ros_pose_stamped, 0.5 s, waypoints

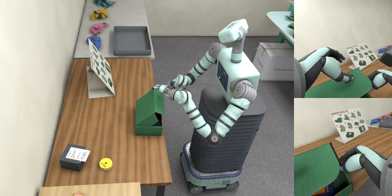R 533 -33 124, 61 53 -59, 60 -79 -9, 8, tips 17 30 105, 19 53 107, 4 49 104. L 528 32 230, 30 -71 -64, -83 14 -55, 52, tips 12 -7 104, 18 -72 105, 4 -72 105. Base. Camera 807 1341 1292, -12 -75 -65, -99 12 4
right_pose: {position: {x: 0.5332, y: -0.0334, z: 0.1238}, orientation: {x: -0.853, y: -0.264, z: -0.413, w: 0.182}}
right_gripper: {position: 0.0080}
right_thumb: {thumb_x: 0.0169, thumb_y: 0.0304, thumb_z: 0.1050}
right_index: {index_x: 0.0185, index_y: 0.0527, index_z: 0.1070}
right_middle: {middle_x: 0.0036, middle_y: 0.0493, middle_z: 0.1044}
left_pose: {position: {x: 0.5279, y: 0.0318, z: 0.2298}, orientation: {x: 0.505, y: -0.751, z: 0.418, w: 0.079}}
left_gripper: {position: 0.0525}
left_thumb: {thumb_x: 0.0124, thumb_y: -0.0067, thumb_z: 0.1042}
left_index: {index_x: 0.0179, index_y: -0.0715, index_z: 0.1054}
left_middle: {middle_x: 0.0036, middle_y: -0.0720, middle_z: 0.1052}
base: {forward: 0.0000, left: 0.0000, turn_left: 0.000}

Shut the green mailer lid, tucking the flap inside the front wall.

right_pose: {position: {x: 0.5333, y: -0.0327, z: 0.1227}, orientation: {x: -0.855, y: -0.266, z: -0.407, w: 0.182}}
right_gripper: {position: 0.0000}
right_thumb: {thumb_x: 0.0145, thumb_y: 0.0386, thumb_z: 0.1025}
right_index: {index_x: 0.0176, index_y: 0.0427, index_z: 0.1042}
right_middle: {middle_x: 0.0036, middle_y: 0.0493, middle_z: 0.1043}
left_pose: {position: {x: 0.5305, y: 0.0290, z: 0.2083}, orientation: {x: 0.526, y: -0.736, z: 0.419, w: 0.069}}
left_gripper: {position: 0.0527}
left_thumb: {thumb_x: 0.0124, thumb_y: -0.0066, thumb_z: 0.1042}
left_index: {index_x: 0.0179, index_y: -0.0717, index_z: 0.1054}
left_middle: {middle_x: 0.0037, middle_y: -0.0722, middle_z: 0.1053}
base: {forward: 0.0000, left: 0.0000, turn_left: -0.001}
